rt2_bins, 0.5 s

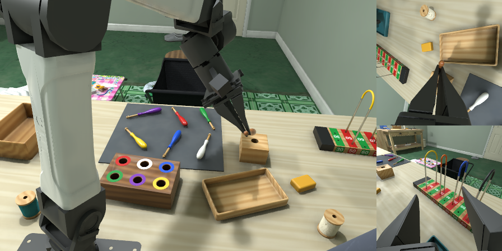R 292 -396 127, 77 63 -12, 64 -73 24, 75. L 254 30 135, -22 -59 -78, -6 80 -59, 4. Camera -157 117 429, 81 4 -58, 7 -100 3

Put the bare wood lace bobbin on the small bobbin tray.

0 128 128 128 128 128 128 0 107 138 115 139 80 71 255
